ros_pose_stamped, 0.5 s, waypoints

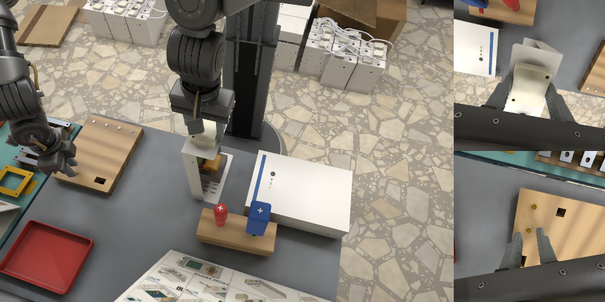R 577 -381 59, 0 0 -100, -93 -36 0, 24. L 511 0 274, 0 1 -100, -6 -100 -1, 53. Base. Camera 849 121 794, -50 -11 -86, -22 98 0
right_pose: {position: {x: 0.5771, y: -0.3812, z: 0.0595}, orientation: {x: 0.826, y: -0.564, z: 0.003, w: 0.001}}
right_gripper: {position: 0.0236}
left_pose: {position: {x: 0.5114, y: 0.0001, z: 0.2741}, orientation: {x: -0.999, y: 0.032, z: -0.002, w: 0.004}}
left_gripper: {position: 0.0530}
base: {forward: 0.0000, left: 0.0000, turn_left: 0.000}

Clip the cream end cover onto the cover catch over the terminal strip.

right_pose: {position: {x: 0.5791, y: -0.3809, z: 0.0586}, orientation: {x: 0.826, y: -0.564, z: 0.001, w: 0.001}}
left_pose: {position: {x: 0.5121, y: 0.0009, z: 0.2769}, orientation: {x: -1.000, y: 0.028, z: -0.001, w: 0.004}}
left_gripper: {position: 0.0434}
base: {forward: 0.0000, left: 0.0000, turn_left: 0.001}
